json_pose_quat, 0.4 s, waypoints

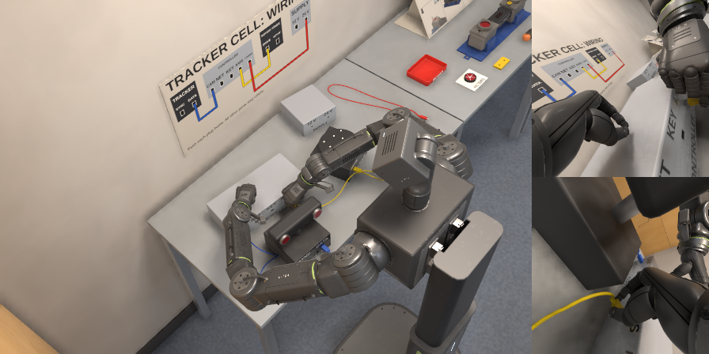R 513 -1 48, 33 -5 -94, 9 100 -2, 4, tips 13 27 104, 13 50 106, 6 37 53, -8 36 47, -18 35 43. L 608 84 104, 27 -39 -88, -51 72 -47, 0, tips 12 -34 103, 15 -43 105, 5 -36 58, -8 -34 51, -18 -34 47. Base. Camera -310 726 1663, 48 -37 -79, -71 -69 -11
{"right": {"position": [0.513, -0.001, 0.048], "rotation": [0.170, 0.045, 0.984, -0.017], "gripper": 0.004, "thumb": [0.013, 0.027, 0.104], "index": [0.013, 0.050, 0.106], "middle": [0.006, 0.037, 0.053], "ring": [-0.008, 0.036, 0.047], "little": [-0.018, 0.035, 0.043]}, "left": {"position": [0.608, 0.084, 0.104], "rotation": [0.074, -0.292, 0.925, -0.232], "gripper": 0.000, "thumb": [0.012, -0.034, 0.103], "index": [0.015, -0.043, 0.105], "middle": [0.005, -0.036, 0.058], "ring": [-0.008, -0.034, 0.051], "little": [-0.018, -0.034, 0.047]}, "base": [0.000, 0.000, 0.000]}

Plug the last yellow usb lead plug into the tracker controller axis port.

{"right": {"position": [0.518, -0.003, 0.046], "rotation": [0.170, 0.046, 0.984, -0.017], "gripper": 0.000, "thumb": [0.014, 0.047, 0.098], "index": [0.017, 0.031, 0.098], "middle": [0.006, 0.038, 0.053], "little": [-0.018, 0.033, 0.044]}, "left": {"position": [0.608, 0.085, 0.104], "rotation": [0.071, -0.290, 0.926, -0.230], "thumb": [0.013, -0.037, 0.102], "index": [0.015, -0.039, 0.104], "little": [-0.017, -0.034, 0.047]}}
